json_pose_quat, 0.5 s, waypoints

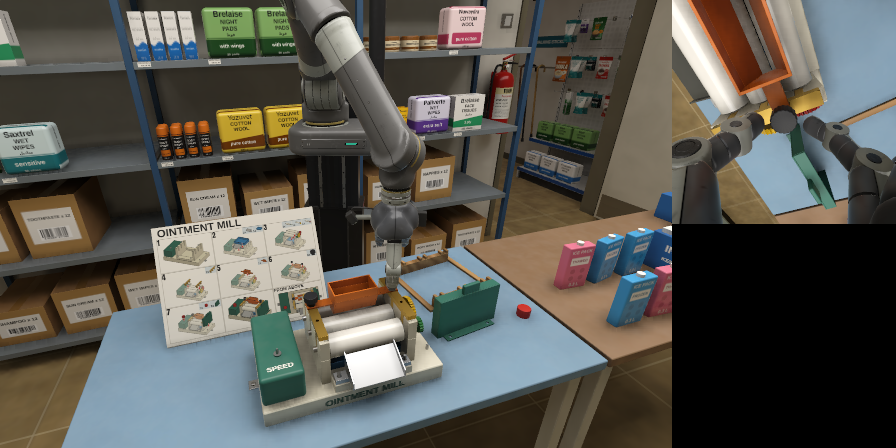R 534 215 205, 0 -1 -100, -100 0 0, 40, tips 0 -33 176, 30 125 157, 0 31 178, -30 125 157. Base. Camera 1247 193 664, -89 -13 -43, -13 99 -3
{"arm": {"position": [0.534, 0.215, 0.205], "rotation": [0.003, 0.708, -0.706, 0.001], "gripper": 0.040, "thumb": [0.000, -0.033, 0.176], "index": [0.030, 0.125, 0.157], "middle": [0.000, 0.031, 0.178], "ring": [-0.030, 0.125, 0.157]}, "base": [0.000, 0.000, 0.000]}

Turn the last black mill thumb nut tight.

{"arm": {"position": [0.534, 0.216, 0.195], "rotation": [0.003, 0.825, -0.566, 0.001], "index": [0.030, 0.124, 0.158], "ring": [-0.030, 0.124, 0.158]}}
